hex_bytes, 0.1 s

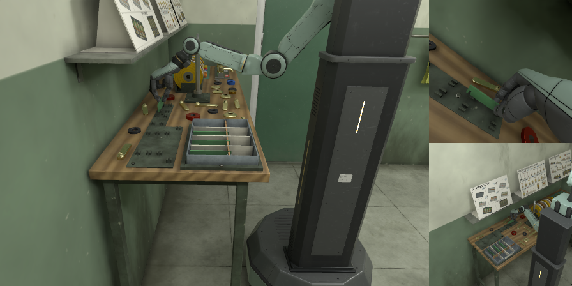R -228 368 1232, -7 100 0, -100 -7 0, 0, tips 19 46 148, 31 63 150, 8 64 149, -14 49 71. Base. Camera 407, 1 43 90, 100 -2 0

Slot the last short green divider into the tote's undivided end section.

83A7F474E7F4813790FFF8008008008008008008008008008008067F4800800800
